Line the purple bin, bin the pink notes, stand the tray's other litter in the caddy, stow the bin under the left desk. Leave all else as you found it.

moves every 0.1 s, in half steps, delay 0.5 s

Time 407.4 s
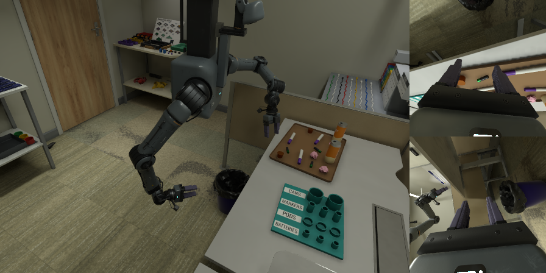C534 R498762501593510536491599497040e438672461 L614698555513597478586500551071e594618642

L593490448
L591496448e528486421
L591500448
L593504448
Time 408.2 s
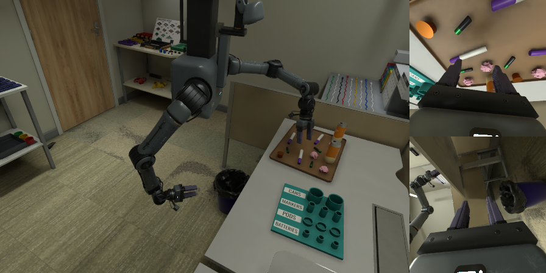C534 R498762501593510536491599497040e437672461 L654692532513597478586500551071e609615610

L502512502
hold
L500500500
hold
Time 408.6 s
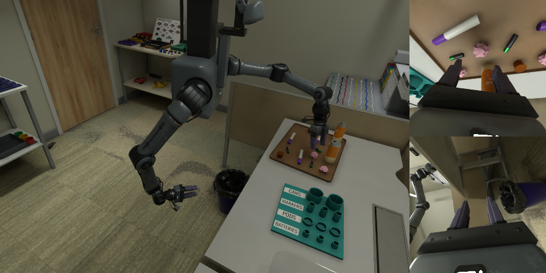C534 R498762501593510536491599497040e437672461 L667696525513597478586500551071e611616595

hold
hold
hold
L502500500
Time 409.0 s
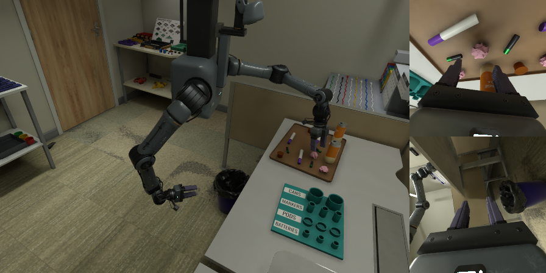C534 R498762501593510536490599497040e437672461 L667697525513597478585500552071e611617595

L502500502
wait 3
L496532506
L494562510
L494564508
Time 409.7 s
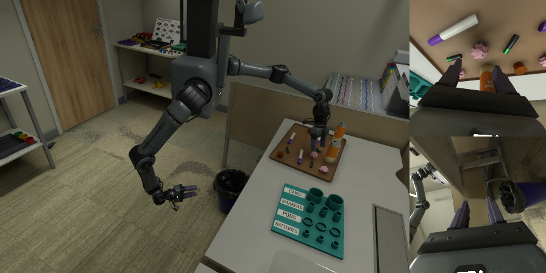C534 R498762501593510536490599497040e437672461 L667697525513597478585500552071e611617595

L498546502500502500497
L500530500
L502516498
L500510500
L498506500500500500497
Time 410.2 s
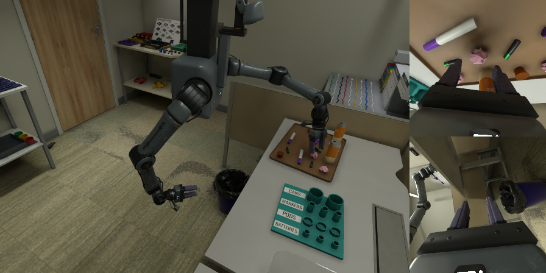C534 R498762501593510536491599497040e437672461 L666706527513597478585500552071e610622595

hold
L500500500500500500497
hold
L500500500500500500497
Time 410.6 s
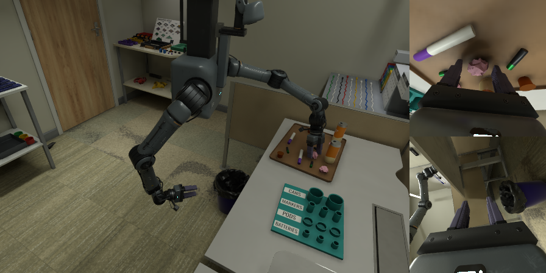C534 R498762501593510536490599497040e437672461 L666711527513597478586500551068e610624594

hold
L500500500500500500497
hold
L500500500500500500497
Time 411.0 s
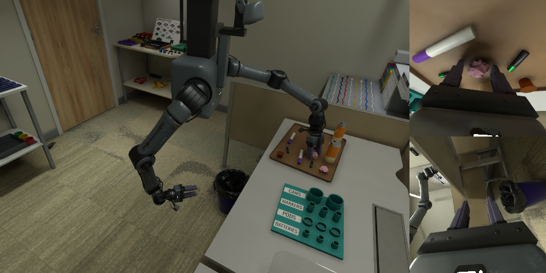C534 R498762501593510536490599497040e437672461 L666712527513597478586500551062e610624594

hold
L500500500500500500497
hold
L498494502500500500497
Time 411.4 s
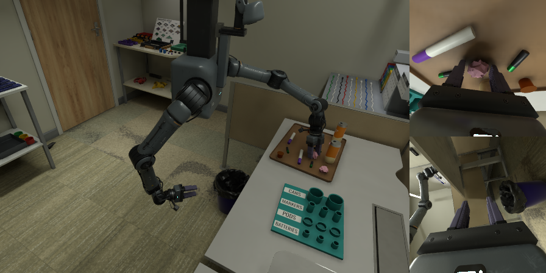C534 R498762501593510536490599497040e437672461 L666712527513597478586500551056e610624594

L480464510e501478536
L461434523500500500497e500468566
L437436540e494474584
L417454548500500500497e484484596
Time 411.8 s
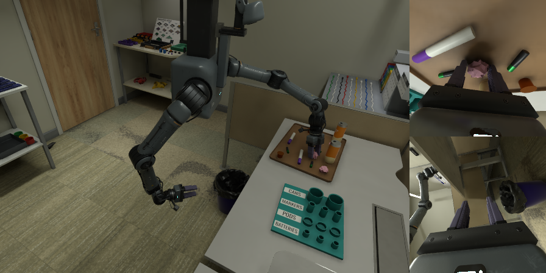C534 R498762501593510536490599497040e437672461 L666712527513597478586500551050e610624594

L407476552e478492593
L403490554500500502497
L401500554
L401506554500500500497
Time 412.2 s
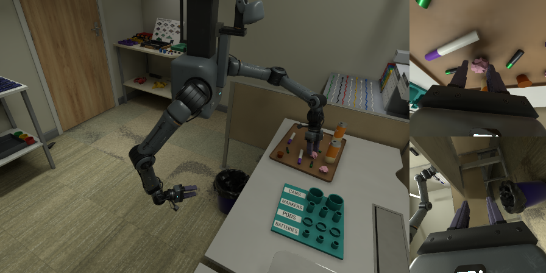C534 R498762501593510536490599497040e438672461 L660703530513597478586500551044e609619607

L403510554
L403514554500500502497
L403516552e460498563
L405518552500500502497
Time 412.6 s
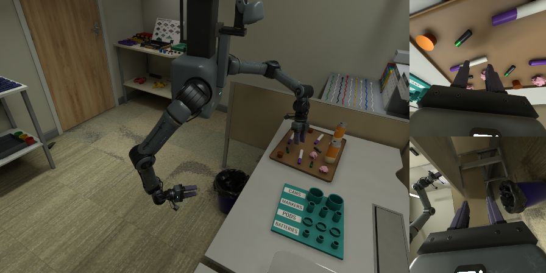C534 R498762501593510536490599497040e438672461 L640698541514597478586500551038e604619626

L407524552
L407534552500500500497
L411546550
L417558546500500500497
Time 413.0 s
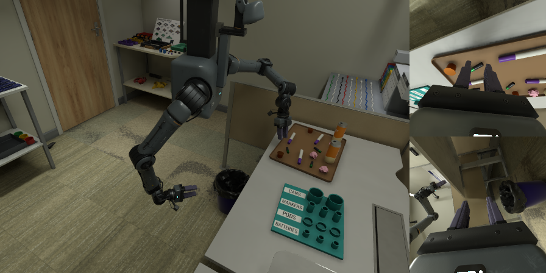C534 R498762501593510536490599497040e438672461 L619700554514597478586500552032e595620641

L427570540
L435578536
L447588529
L455596525e478524509
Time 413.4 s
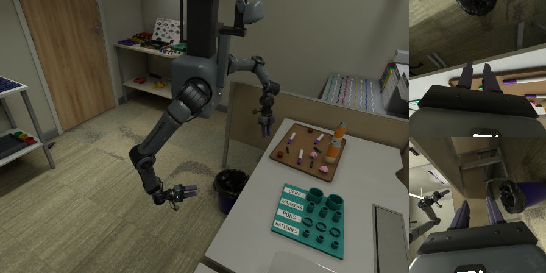C534 R498762501593510536490599497040e438672461 L598706565514597478586499552026e584622653

L464602521
L474606517498500500497
L476608515
L476606513
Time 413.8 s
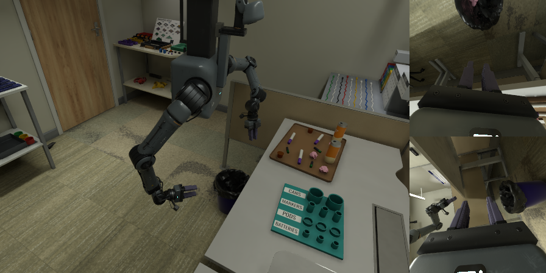C534 R498762501593510536490599497040e438672461 L583722574514597478586500552023e574626660

L476606511
L478606511e503560464
L478606513e503560458
L480606512
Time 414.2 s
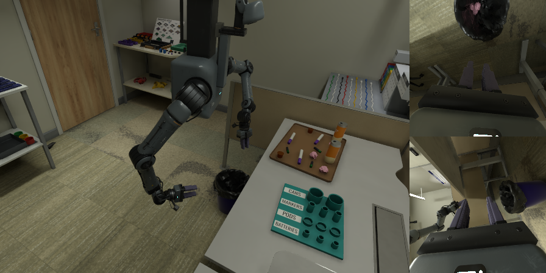C534 R498762501593510536490599497040e438672461 L575745578513597478585500552023e572635658

L476606513
L476606513
L480606510
L484608508e476568437
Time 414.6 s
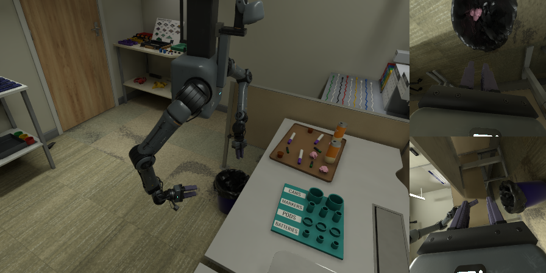C534 R498762501593510536490599497040e438672461 L570769581513597477586500552020e572648650

L488608506e470570427
L494606504e458570421
L496592504e454562421
L500578502
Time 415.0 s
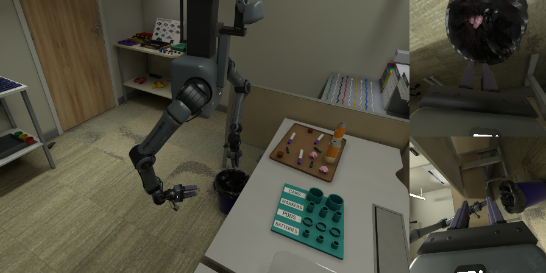C534 R498762501593510536490599497040e438672461 L565793584513596477586500552020e568663640

L504568504
L502542504
L502514504
hold
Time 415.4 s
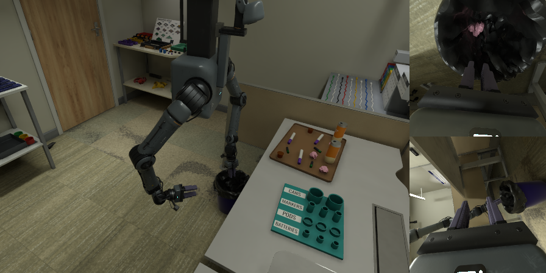C534 R498762501593510536490599497040e438672461 L563816584513596477586501552020e559678622

hold
hold
hold
L498500498
